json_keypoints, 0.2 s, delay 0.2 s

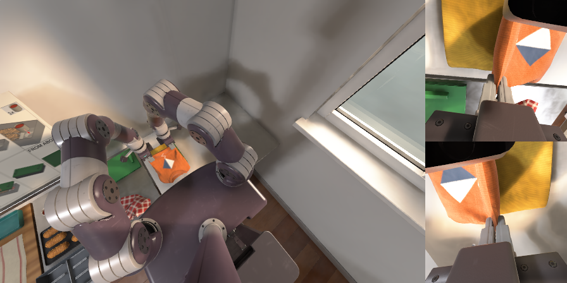R 418 -60 123, -15 0 -99, 99 0 -15, 6. L 422 74 123, -14 1 -99, -99 1 14, 8. Base. Camera -7 -38 893, 35 -27 -90, -61 -79 0
{"right": {"points": [435.9, -59.6, 241.4, 404.9, -60.0, 124.7, 431.0, -60.1, 120.8]}, "left": {"points": [439.6, 73.2, 241.8, 408.6, 74.3, 125.0, 435.9, 74.1, 121.0]}, "base": [0.0, 0.0, 0.000]}

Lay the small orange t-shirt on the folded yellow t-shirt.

{"right": {"points": [462.4, -60.4, 220.1, 430.6, -60.2, 103.9, 450.5, -60.3, 100.2]}, "left": {"points": [466.8, 73.5, 220.2, 432.0, 74.2, 104.6, 458.0, 74.0, 99.8]}, "base": [-0.2, -0.1, 0.000]}
